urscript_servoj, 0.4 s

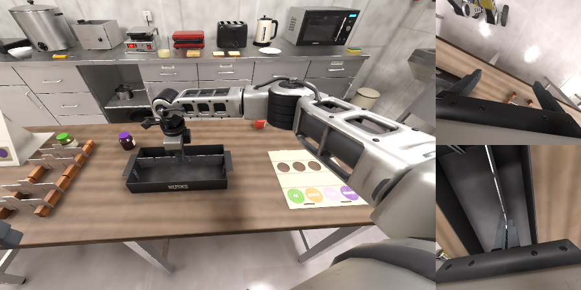R joints 81 12 -94 68 -96 81 -16, 515 -37 911, 1 0 -100, 96 -29 1, 1. L joints 111 82 -99 134 -80 97 -128, 300 301 1060, 0 0 -100, 0 100 0, 110. Torso joints 458. Base. Head -20 44. Camera 117 -28 1335, 67 -25 -70, -34 -94 0
servoj([1.4145, 0.2073, -1.6385, 1.1858, -1.6812, 1.4186, -0.2805]) # right
rq_move(252) # right
servoj([1.9349, 1.4286, -1.7210, 2.3302, -1.3876, 1.6873, -2.2314]) # left
rq_move(0) # left
set_torso([0.458])
set_base([0.000, 0.000, 0.0000])
set_head([-0.3516, 0.7701])

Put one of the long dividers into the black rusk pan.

servoj([1.4150, 0.2080, -1.6389, 1.1876, -1.6815, 1.4183, -0.2793]) # right
rq_move(219) # right
